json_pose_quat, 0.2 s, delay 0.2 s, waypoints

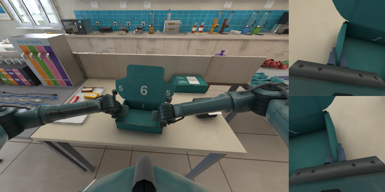R 468 -99 23, 49 -6 -87, -14 -99 -1, 9. L 506 133 38, 51 -5 -86, -13 -99 -2, 9. Base. Head 0 40. Camera 114 0 501, 77 0 -64, 0 -100 0
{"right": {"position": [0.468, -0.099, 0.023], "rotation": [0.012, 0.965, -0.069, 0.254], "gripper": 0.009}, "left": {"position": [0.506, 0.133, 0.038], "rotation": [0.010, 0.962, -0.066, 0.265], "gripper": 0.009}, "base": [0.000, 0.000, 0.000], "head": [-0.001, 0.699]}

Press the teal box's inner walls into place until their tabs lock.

{"right": {"position": [0.469, -0.096, 0.021], "rotation": [0.016, 0.962, -0.067, 0.263], "gripper": 0.000}, "left": {"position": [0.505, 0.129, 0.039], "rotation": [0.019, 0.964, -0.067, 0.258], "gripper": 0.000}, "head": [-0.001, 0.701]}
